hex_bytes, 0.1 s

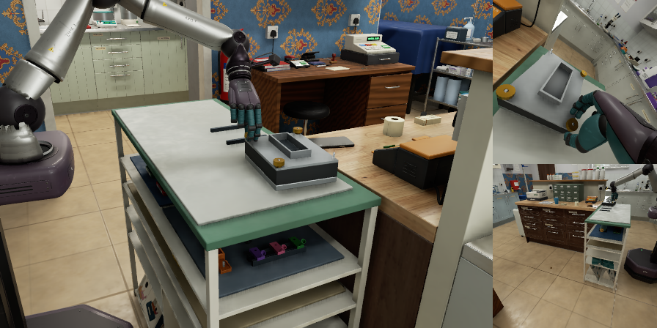R 15 353 1021, 0 100 0, 24 0 -97, 35, tips 15 22 125, 23 72 125, 6 71 125, -10 40 66, -21 39 60. Base. Camera 1294, 1 40 92, 100 -2 0

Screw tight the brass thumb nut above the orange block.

8008008007F8806729A3E800800800800800800800800800800800800800800800800800800
